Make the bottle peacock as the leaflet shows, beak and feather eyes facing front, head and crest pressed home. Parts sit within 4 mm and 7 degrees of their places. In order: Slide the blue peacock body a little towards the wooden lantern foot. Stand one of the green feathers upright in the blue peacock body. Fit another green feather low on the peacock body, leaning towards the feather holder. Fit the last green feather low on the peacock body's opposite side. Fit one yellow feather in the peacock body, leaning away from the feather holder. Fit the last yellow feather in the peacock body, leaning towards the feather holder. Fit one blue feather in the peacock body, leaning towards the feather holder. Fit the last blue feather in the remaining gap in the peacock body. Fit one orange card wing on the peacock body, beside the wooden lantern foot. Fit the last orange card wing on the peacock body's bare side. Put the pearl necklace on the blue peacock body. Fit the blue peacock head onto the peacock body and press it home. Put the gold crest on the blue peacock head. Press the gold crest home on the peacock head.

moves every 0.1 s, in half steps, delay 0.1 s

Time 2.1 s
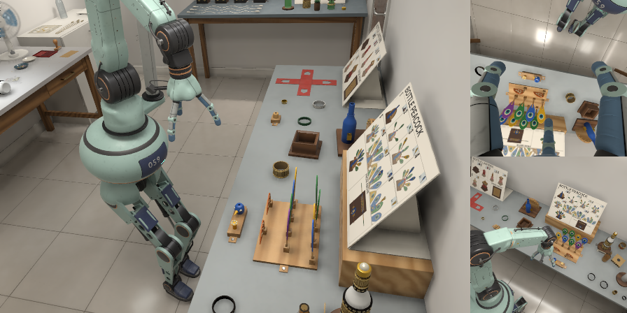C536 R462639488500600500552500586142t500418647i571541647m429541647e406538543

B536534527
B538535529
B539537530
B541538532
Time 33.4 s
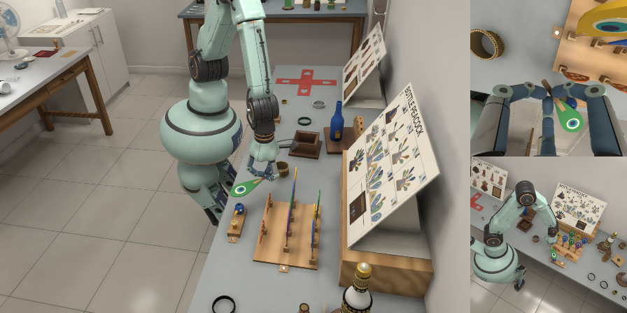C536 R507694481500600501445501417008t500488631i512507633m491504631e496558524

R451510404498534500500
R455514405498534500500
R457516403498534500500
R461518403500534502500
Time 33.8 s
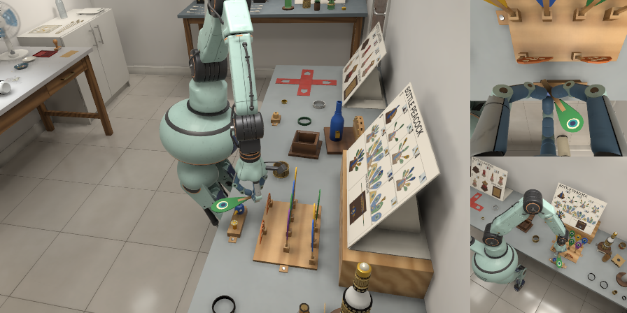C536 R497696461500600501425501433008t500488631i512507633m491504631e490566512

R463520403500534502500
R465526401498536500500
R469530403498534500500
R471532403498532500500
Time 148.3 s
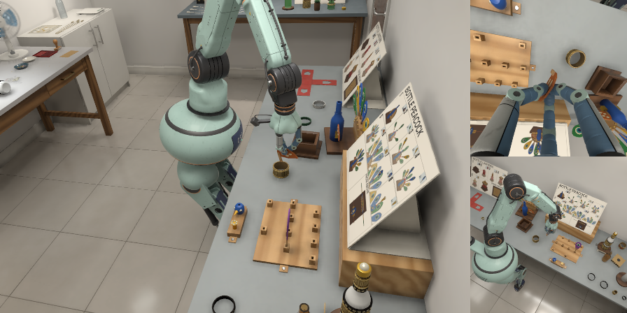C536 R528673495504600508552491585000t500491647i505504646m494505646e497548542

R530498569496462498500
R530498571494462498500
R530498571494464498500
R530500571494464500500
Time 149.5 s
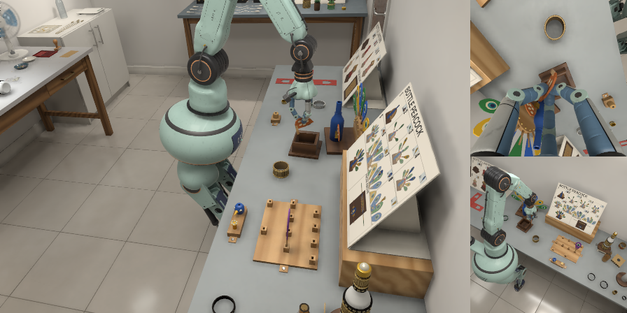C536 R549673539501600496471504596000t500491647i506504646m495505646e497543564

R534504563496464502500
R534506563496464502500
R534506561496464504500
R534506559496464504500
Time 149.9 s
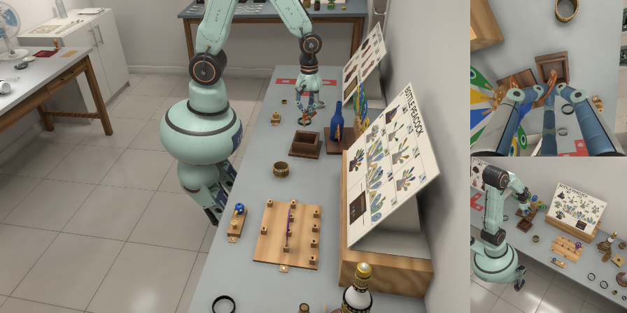C536 R556674553500600492446507584000t500491647i506504646m495505646e500544568

R534506557496462504500t499518490i486485488
R534508553496462504500
R536508549496464504500
R539510547496464504500
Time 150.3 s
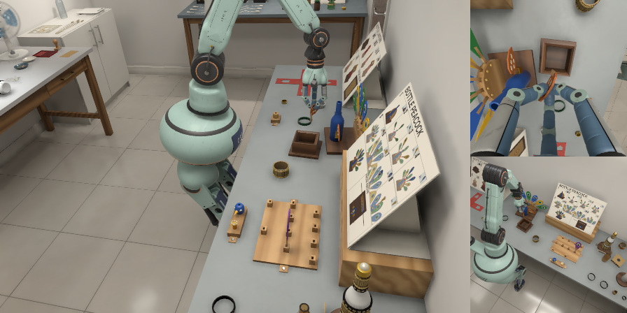C536 R564675565500599488425508565000t500491647i506504646m495505646e506546571

R539512541496464506500
R539512537496464506500
R539512533496464506500
R539514529496464506500
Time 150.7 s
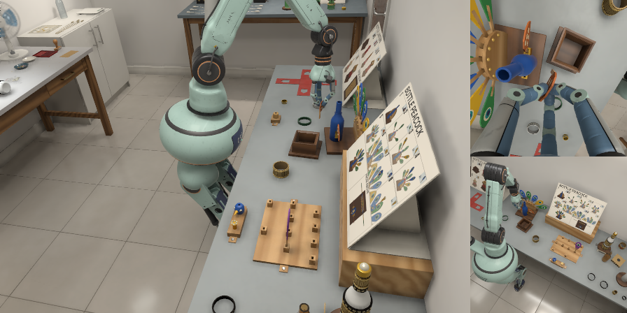C536 R572678574499599484410506542000t500491647i506504646m495505646e514550575

R537514523498466506500
R537514519498472506500
R541516517498480504500t499518489m518487486
R546518515498486502500
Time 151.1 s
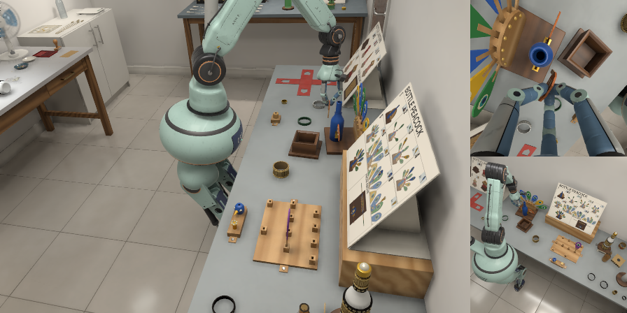C536 R580681579498598482402502520000t500491647i506504646m495505646e522555579

R542516509498492500500
R532512505500496500500
R518506501
Rt499518489i487485489
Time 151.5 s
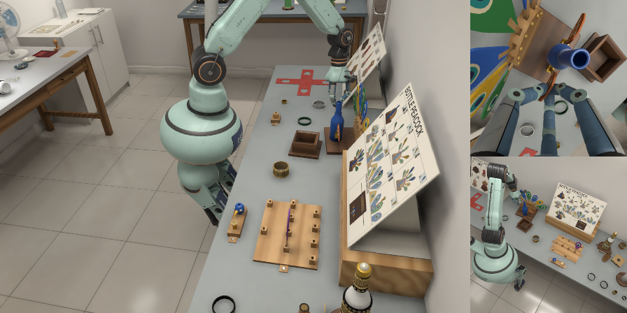C536 R588684581498598481401501515000t500491647i506504646m495504646e528561581

hold
hold
R496510502496504496500
R494520506494508492500
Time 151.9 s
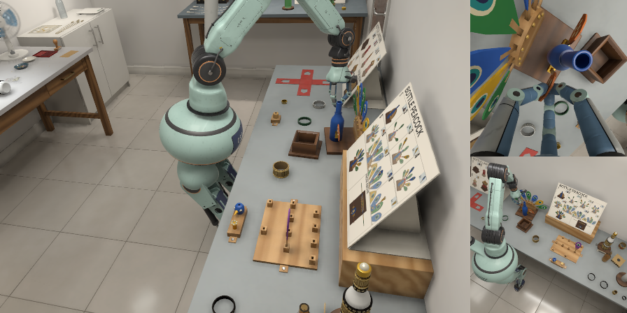C536 R589684580499598481401502515000t500491647i506503646m495504645e529561581

R494522506496506494500
R498520502
R500520500
R500520500
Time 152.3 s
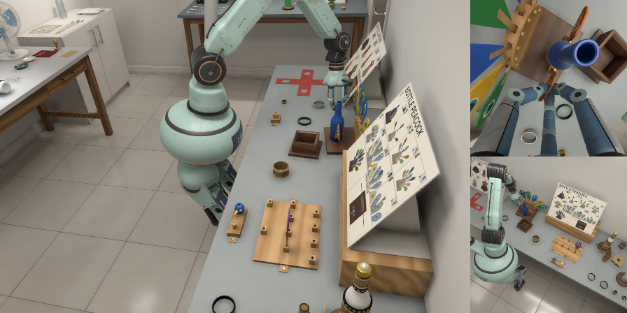C536 R588689581501598478402505518000t500491647i506503646m495504645e530562582

R500520500
R500520500t499518489i487485489m517486486
R500516500
R500510500
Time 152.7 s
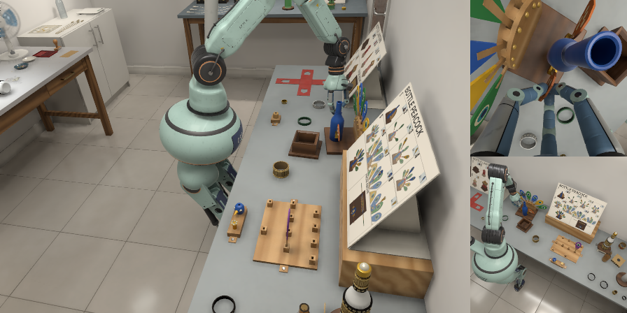C536 R588694581501598478402505518000t500490647i506503646m495504645e533565583

hold
hold
Rt499514492i490491493m513489490
Rt500505498i497496498m505496497
Rt500499500i501500500m499501500
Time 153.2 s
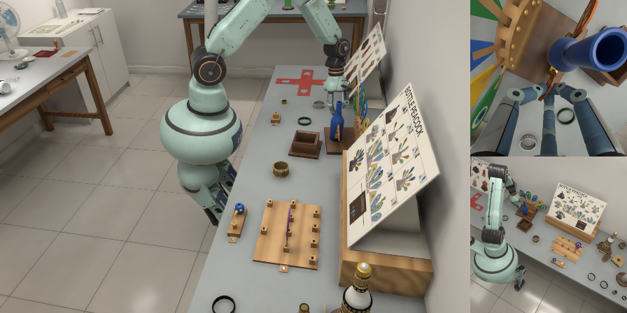C536 R588694581501598478402505518000t500490647i506503646m495504645e533565583

Rt500497500i503501500m497502500
Rt500496500i504502500m496502500
Rt500493499i508504500m493503500
Ri507504500
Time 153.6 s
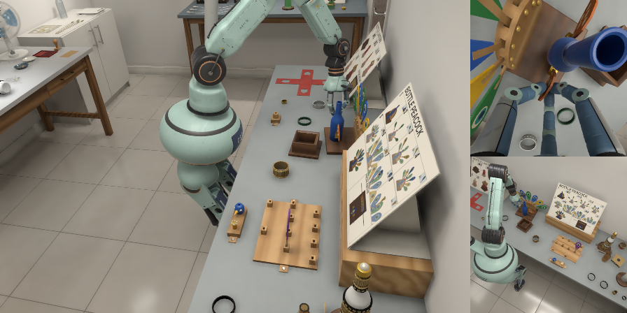C536 R588694581501598478402505518008t500486647i509505646m491506646e533565583

Rt500498499i504503500
R500498500t500496500i505503500m493503501
R498488502t500487500i512507500m486508501
R496476506
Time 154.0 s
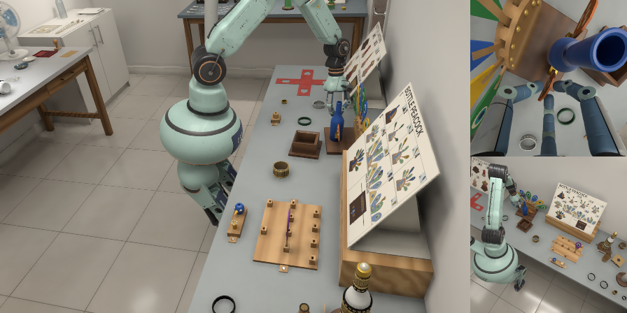C536 R588694581501598478402505518023t500480647i516509646m484509646e532564583

R492472510t500492500
R490474514
R487478522502502500500
R481484531504504500500
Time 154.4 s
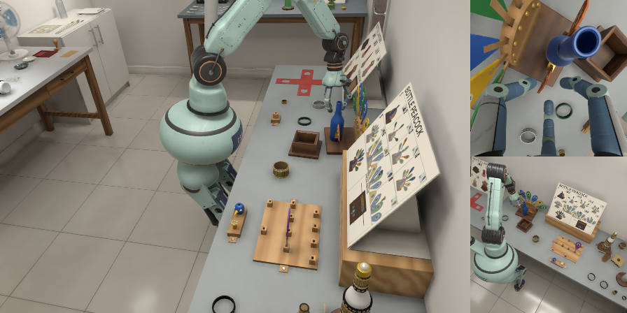C536 R586689583501598478402505518045t500469647i526515646m474516647e529562583

R471490547508504500500
R462496563510506500500
R454506577510508500500
R449512586510508500500
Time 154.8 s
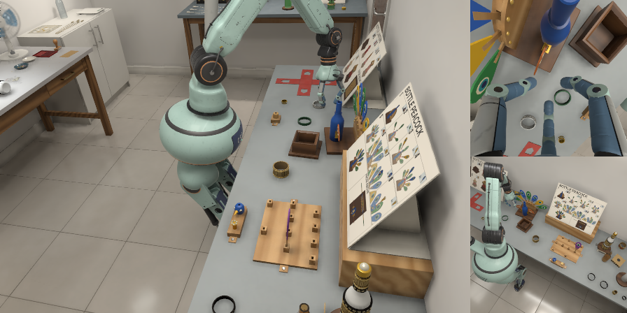C536 R579686595501599484403505523046t500469647i526515646m473516647e524558587

R447518588510506500500
R447520590510506500500
R447522588510506500500
R447522590510506500500
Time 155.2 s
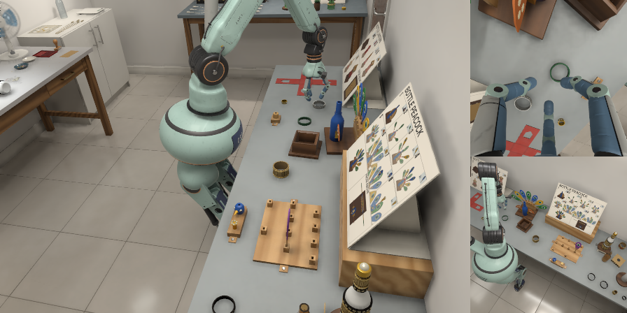C536 R569690612501599489404503527046t500469647i526515646m473516647e522558593

R447524590510504500500
R447524588510504500500
R449524586508504502500
R449522586508504502500
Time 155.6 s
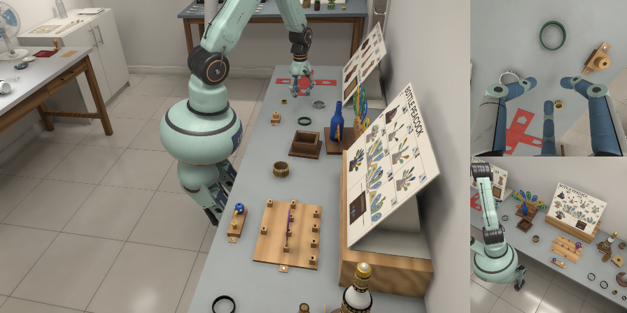C536 R557695634501600496405502531046t500469647i526515646m473516647e520560605

R456520579506504500500
R462516567504502500500
R473512547
R481508531
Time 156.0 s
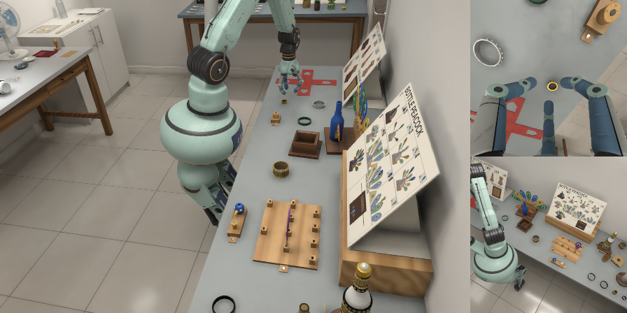C536 R548699649500600499406501533046t500469647i526515646m473516647e519563612

R490506516
hold
hold
hold
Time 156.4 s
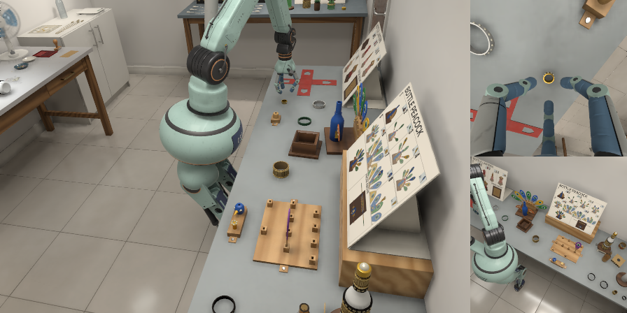C536 R546700653500600499406500533046t500469647i526515646m473516647e518564615

R500508502
R498520506
R498534508
R498544506
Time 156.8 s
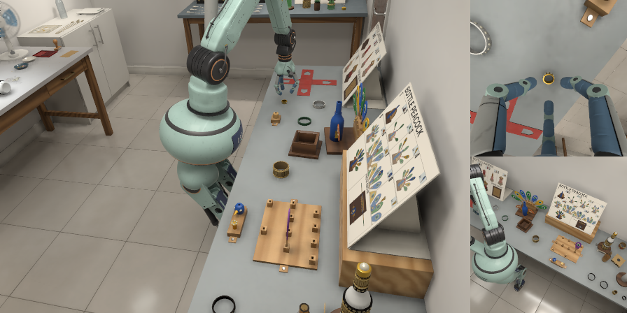C536 R545703654500600500406500533046t500469647i526515646m473516647e519565617

R498548504
R500548502
R500540500
R500526500
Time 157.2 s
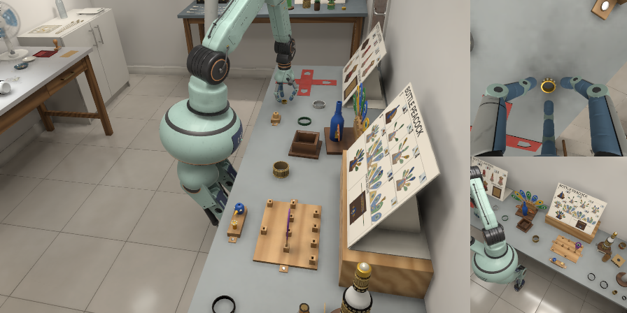C536 R545714655500600499406500533046t500469647i526515646m473516647e523573622

R500512500
hold
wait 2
R500500502t500502500i498499500m503498499
Rt500506498i493496498m508495497
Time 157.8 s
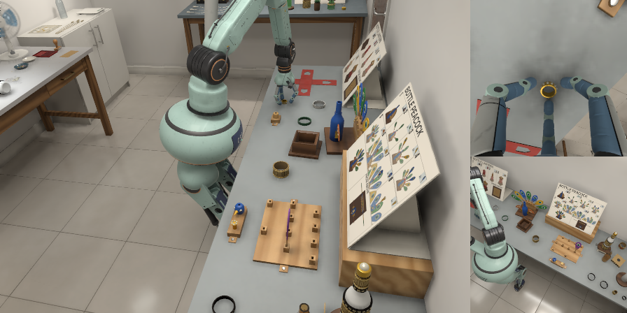C536 R545716655500600500406500533045t500470647i526515646m474516647e524574623

Rt500505500i496498500m505497500
Rt500504501i497498501
Rt500503501i498499501m502499501
Rt500505500i496498500m504498500
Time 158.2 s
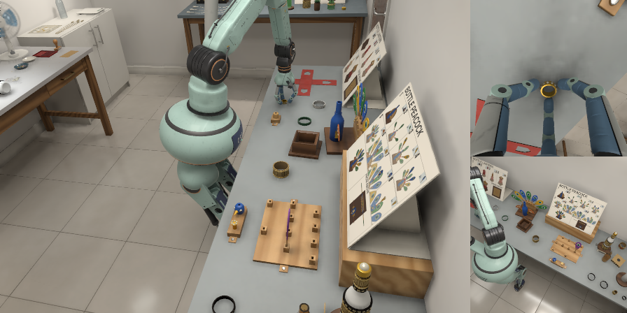C536 R545716655500600500406500533035t500475647i522513647m478513646e524574623

Rt500506500i495497500m504497500
Rt500505500m504498500
Rt500501500i499500500m500499500
Rt500505498i493496497m507496497
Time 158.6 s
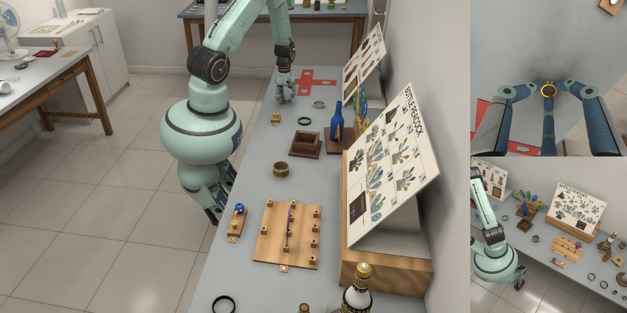C536 R545716655500600500406500533027t500479647i519511647m481511647e524574623

Rt500510495i487492493m513492493
Rt500513494i484490491m517490491
R500486500m515491492
R500470500t500512494
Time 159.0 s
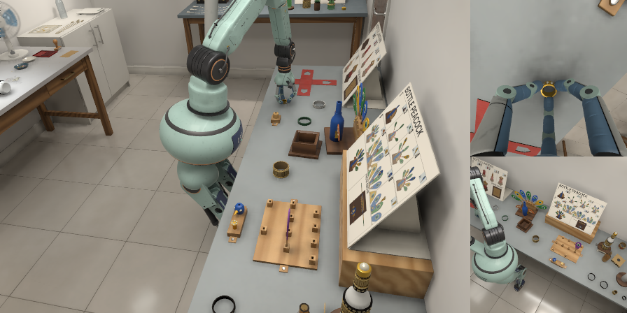C536 R545715655500600500406500533024t500481646i518510646m483510646e524574623

R504456490500502500500i485492492
R511446478500504500500
R521440457500508500500
R530440435500512502500
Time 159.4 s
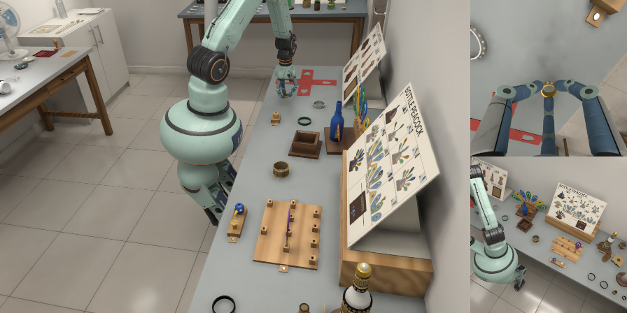C536 R547705652500600500406500535024t500481646i517510646m483510646e521568618

R538444423500512502500
R541448417500512500500
R543450413498512500500
R543450411498510500500
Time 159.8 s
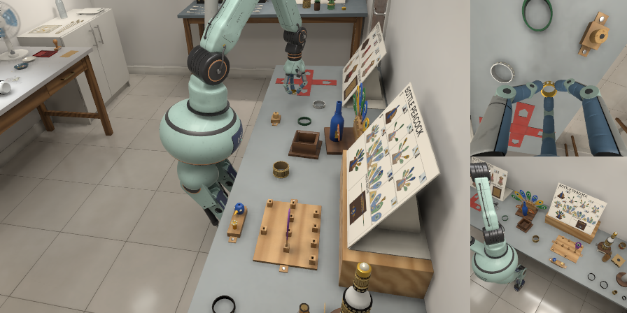C536 R555693635500600501410499544024t500481646i517510646m483510646e519559604

R543454413498510500500
R545454411498510500500
R543454411498510500500
R541454411498510500500
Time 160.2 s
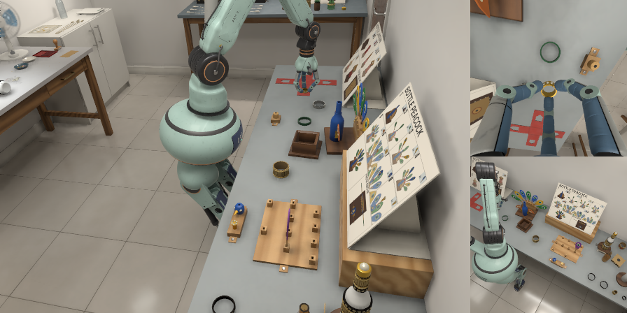C536 R564683615499600500414499550024t500481646i517510646m483510646e516553591

R543454411498510500500
R543456409498508500500
R541458409498508500500
R541460411498510500500
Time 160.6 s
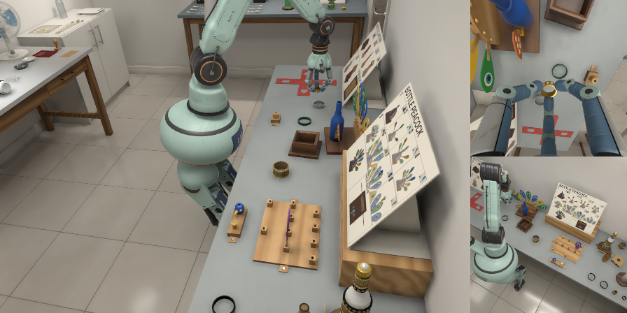C536 R573673596499600500417499556024t500481646i517510646m483510646e513550581

R541464407498510500500
R539470409498508500500
R537476417
R530482427500502500500
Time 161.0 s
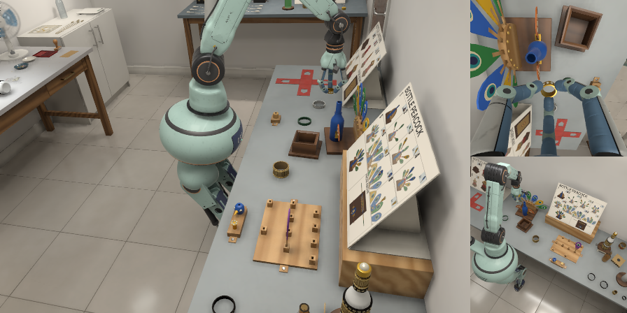C536 R583665574499600500421500561024t500481646i517510646m483510646e513550572

R522490447
R515496462
R509498482
hold
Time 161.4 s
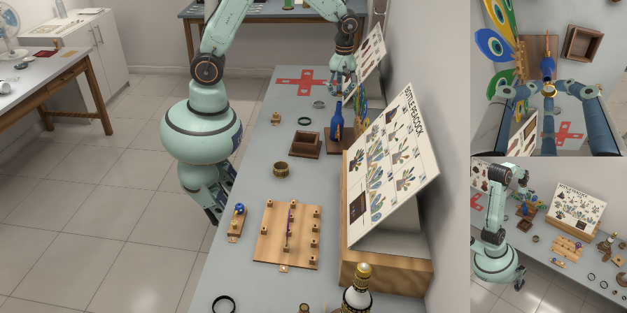C536 R586663565499600500421499562024t500481646i517510646m483510646e515551570

hold
R502516502496502498500
R504530502
R502532502
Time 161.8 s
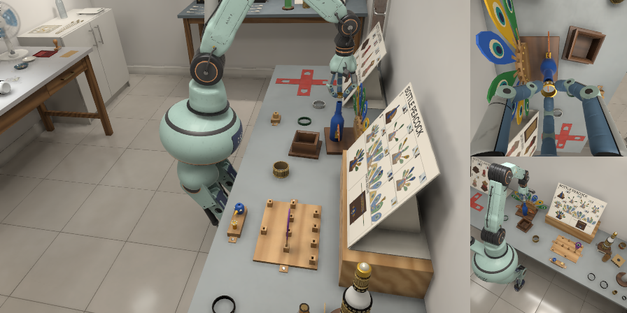C536 R587666565500600499422501562024t500481646i517510646m483510646e516552570

R500526500
R498522500
R500520500
R500524500
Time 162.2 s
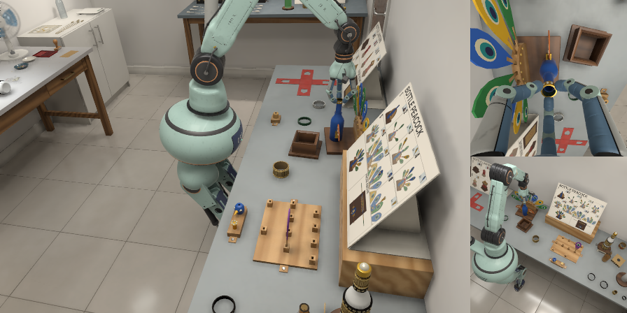C536 R586671565500600498422501562024t500481646i517510646m483510646e519553570

R500530500
R502532500
R500532500
R500528500i484492492
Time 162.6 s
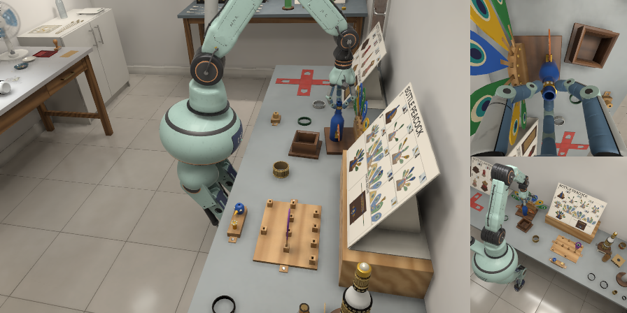C536 R587678565500600498422501562024t500481646i517510646m483510646e523556570

R500518500
R500512500
R500508500
hold
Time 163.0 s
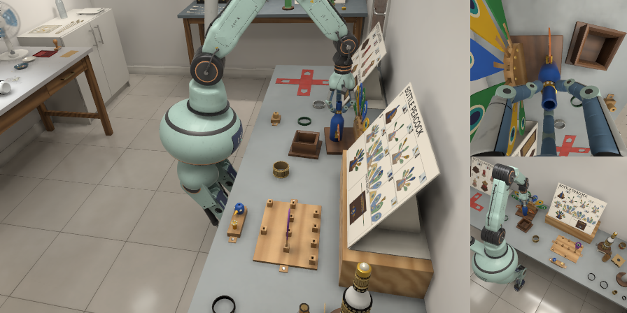C536 R587681565500600498422501562024t500481646i517510646m483510646e524557569

hold
Rt500508496i488494494m511493494
Rt500503499i496498498m504498498
Rt500499500i501501500m499501500
Rt500497500i503502500m497502500
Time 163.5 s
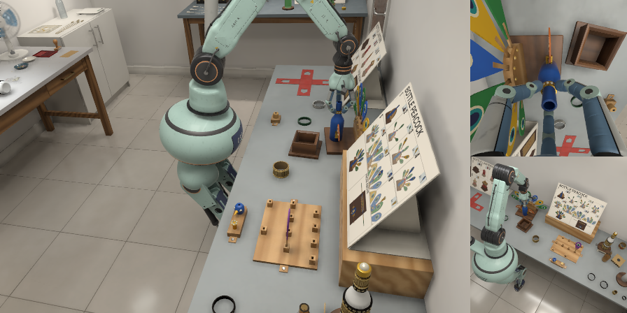C536 R587681565500600499422501562025t500480646i518510646m482510646e524557569

Rt500495500i504502500m496502500
Rt500494500i505502500m495502500
Ri503502500
hold
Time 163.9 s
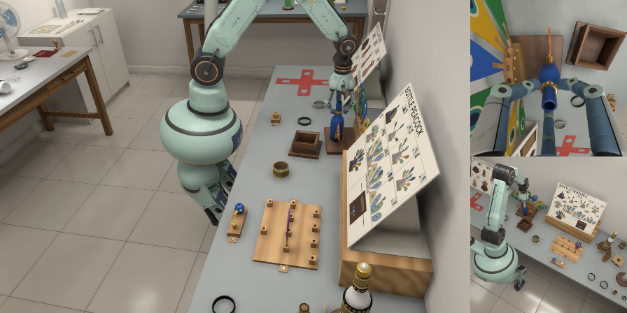C536 R587682565500600498422501562037t500474646i523513646m477513646e525557569

R500498500t500495500i505503500m495503500
R500486500
R498470500t500496500
R494454498500502500500
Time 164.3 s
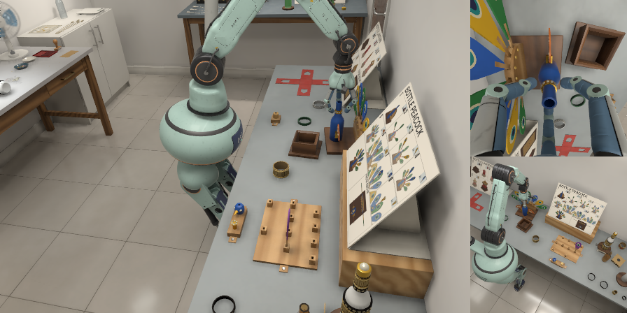C536 R587679565500600498422501563046t500469646i527516646m473515646e524557569

R490446496500506500500
R486450494500512500500
R480460491500518500500
R476466485500526500500
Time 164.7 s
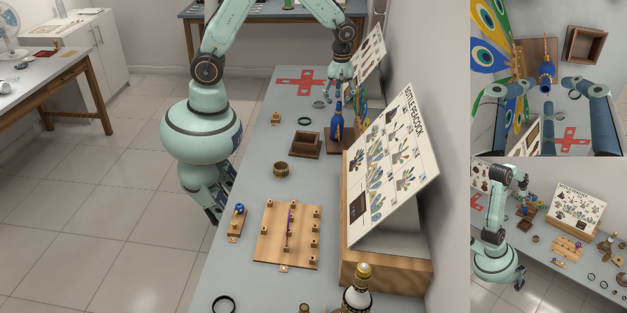C536 R584668564500600498427501569048t500468646i528516646m472516646e515551569

R471468481500532500500
R465474473500534502500
R457476465500536500500
R453484461500536500500
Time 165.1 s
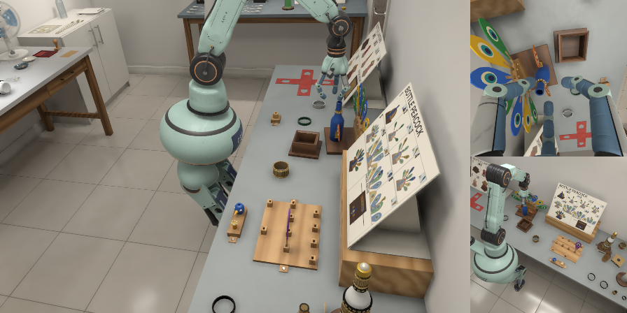C536 R577662559500600499444501583048t500468646i528516646m472516646e509548569

R449492454500538500500
R446500448500538500500
R442502444500538500500
R440506440500538502500
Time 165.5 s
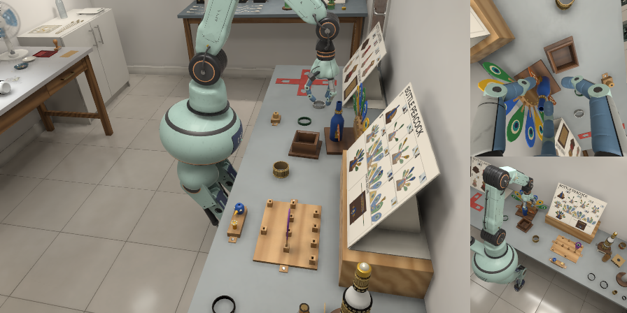C536 R564661547501600499473501596048t500468646i528516646m472516646e498543566

R440510438500538502500
R440512438500536500500
R438514436500536500500
R434518434498538500500
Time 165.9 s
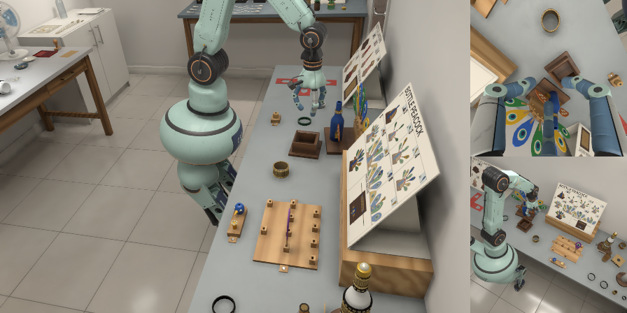C536 R551664534500600500501500600048t500468646i528516646m472516646e494542564

R432520434498538502500
R434520434500536502500
R436522432500536500500
R436526432498536500500
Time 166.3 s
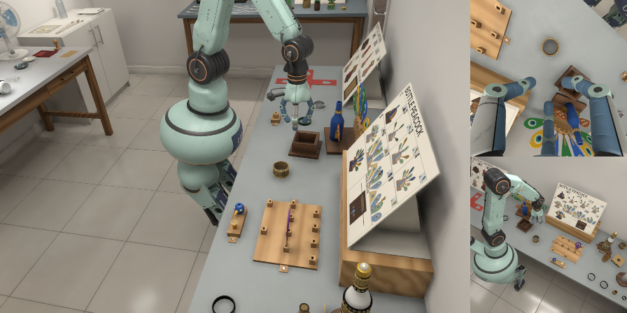C536 R538667521500600500525500597048t500468646i528516646m472516646e492542562

R434526432498538502500
R434528432498538502500
R436530432498538502500
R436532434500538502500
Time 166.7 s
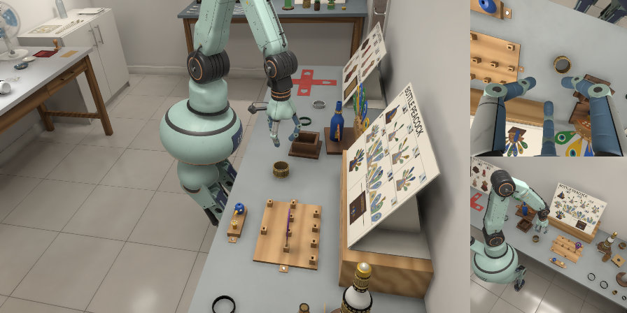C536 R524673507500600500551500586048t500468646i528516646m472516646e493543555

R438532434500538500500
R440534436498536500500
R442534438498536502500
R444536440498538502500
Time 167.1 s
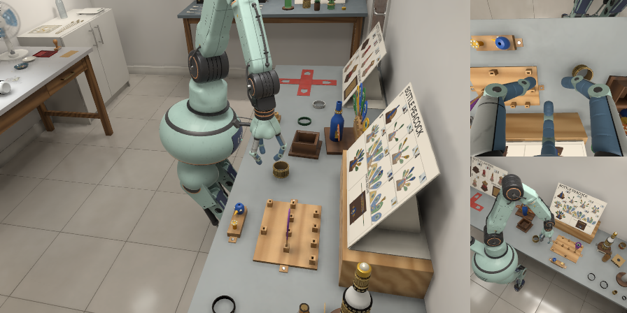C536 R510680493500600500573500568048t500468646i528516646m472516646e493547543

R448538444500538500500
R452538446500536500500
R454536451498536502500
R457538455498538502500
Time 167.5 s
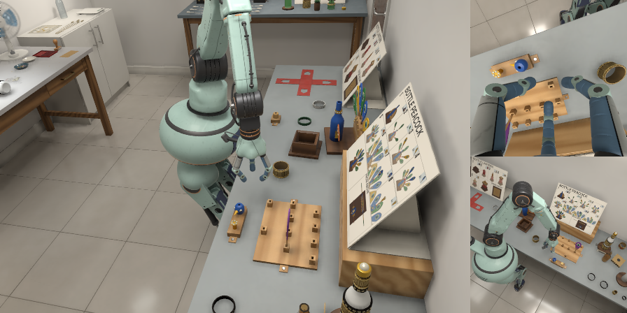C536 R499688481500600501589499545048t500468646i528516646m472516646e492552530

R461538459498536500500
R467540465500532500500
R473544471500526500500
R481550479498518500500
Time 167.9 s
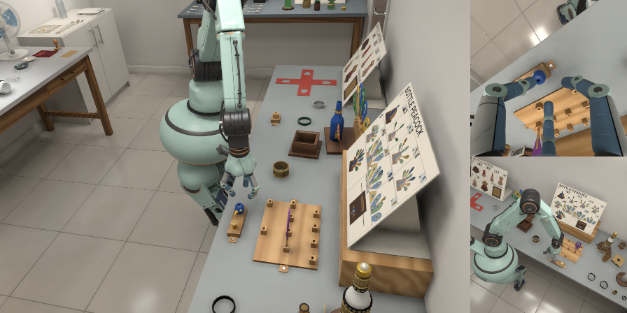C536 R490698472500600500598500519048t500468646i528516646m472516646e489561517

R486552488
R494546492500502502500
R498534498
R500520500
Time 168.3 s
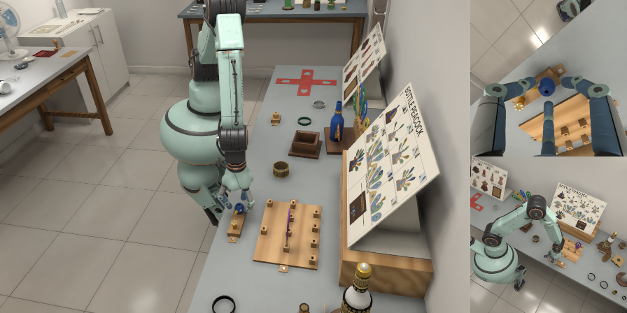C536 R488708470499600500599500515048t500468646i528516646m472516646e489568509

hold
hold
hold
R498502500t500502500i497498500m503499500
R496502498t500509497i488493496m512493496
